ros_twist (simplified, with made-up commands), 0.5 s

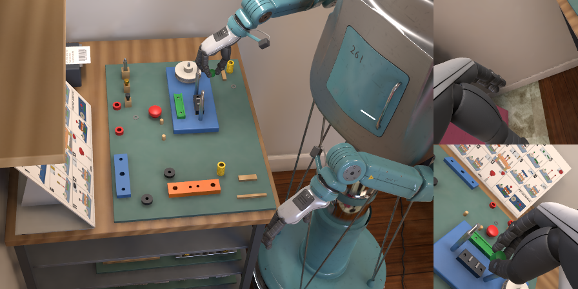R 271 -379 950, 3 -1 -100, 94 -33 3, 9, tips 16 32 124, 24 56 126, 6 57 126. L 390 124 921, 0 0 -100, -100 0 0, 96, tips 15 12 123, 21 -106 124, 4 -106 125. Base. Camera 1028 626 2105, -41 -51 -76, -83 55 8

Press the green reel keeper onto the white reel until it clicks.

right_twist: {linear: {x: -0.021, y: -0.213, z: 0.052}, angular: {x: 0.00, y: 0.00, z: -0.93}}
right_gripper: {position: 0.000}
right_thumb: {thumb_x: 0.000, thumb_y: 0.000, thumb_z: 0.000}
right_index: {index_x: 0.000, index_y: 0.000, index_z: 0.000}
right_middle: {middle_x: 0.000, middle_y: 0.000, middle_z: 0.000}
left_twist: {linear: {x: 0.000, y: 0.000, z: 0.000}, angular: {x: 0.00, y: 0.00, z: 0.00}}
left_gripper: {position: 0.096}
left_thumb: {thumb_x: 0.000, thumb_y: 0.000, thumb_z: 0.000}
left_index: {index_x: 0.000, index_y: 0.000, index_z: 0.000}
left_middle: {middle_x: 0.000, middle_y: 0.000, middle_z: 0.000}
cmd_vel: {linear: {x: 0.000, y: 0.000}, angular: {z: 0.000}}
